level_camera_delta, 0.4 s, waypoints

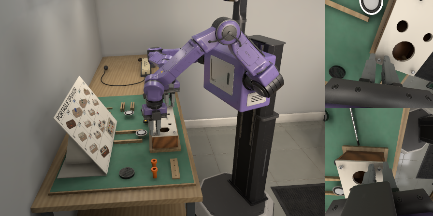R 11 630 1286, 0 100 0, 96 0 29, 19. L -58 627 1027, -4 100 1, 97 4 24, 18. Base. Camera 732, -2 45 89, 100 4 0

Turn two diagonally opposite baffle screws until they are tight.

R501499500500563500487 L500501501498563496492 B500500500
